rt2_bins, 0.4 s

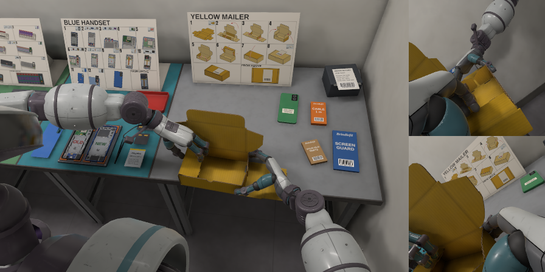R 564 -224 40, -6 94 -33, 100 7 0, 119, tips 21 -16 149, 30 134 150, 6 133 154. L 569 -33 66, 2 -16 -99, -5 98 -17, 50, tips 22 -33 152, 30 -102 154, 7 -104 153. Base. Camera 22 -358 986, 55 25 -79, 29 -95 -10

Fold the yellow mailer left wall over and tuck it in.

0 128 128 128 128 128 128 12 128 128 128 128 128 128 128 128 128 128 128 129 114 127 127 183 128 127 128 127 130 128 127 129 128 128 128 128
